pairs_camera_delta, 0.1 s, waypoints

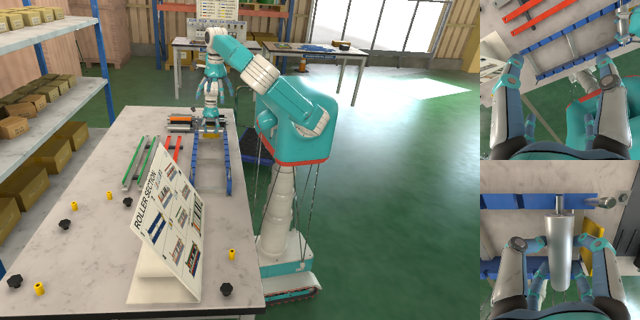R -151 -157 1571, -6 87 49, 65 -34 68, 50, tips 0 -32 123, 31 0 123, 0 32 123, -31 0 123. L -98 -255 1205, -6 87 50, -43 -47 77, 126, tips 0 73 123, 73 0 123, 0 -73 123, -73 0 123. Base. Camera 1586, 6 -87 -49

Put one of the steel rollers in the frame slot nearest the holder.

R: position x=-2 y=+11 z=+6 grip=-15 thumb thumb_x=+0 thumb_y=+11 thumb_z=-3 index index_x=-16 index_y=+0 index_z=-5 middle middle_x=+0 middle_y=-17 middle_z=-6 ring ring_x=+16 ring_y=+0 ring_z=-5 | L: position x=+0 y=+0 z=+0 rotation rx=-0.1 ry=+0.2 rz=+0.1 | base forward=+1 left=+0 turn_left=+0.0
